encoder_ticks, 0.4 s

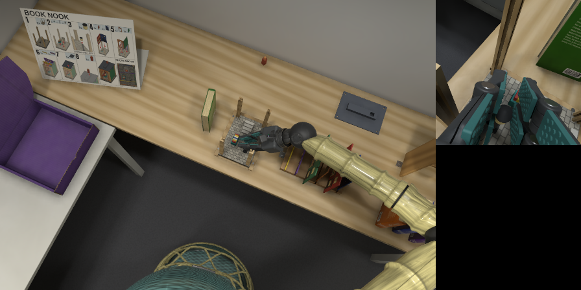R joints 74 48 81 108 112 39 -57, 642 -22 122, -9 72 -68, 99 13 0, 16. Torso joints 765. Base. Camera 251 -23 1332, 28 8 -96, 27 -96 0
2890,2593,2969,3281,3323,2496,1400,16,765,0,0,2048

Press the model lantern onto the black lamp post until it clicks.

2884,2591,2967,3276,3322,2492,1394,0,765,0,0,2048
